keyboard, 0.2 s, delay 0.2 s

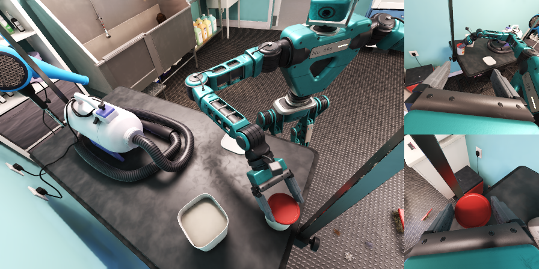R 142 532 171, 35 64 -69, -89 -1 -46, 86. L 572 293 507, -84 33 -43, -45 4 89, 94. Camera 637, -12 76 64, 99 15 0

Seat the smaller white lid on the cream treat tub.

R> r7 x10
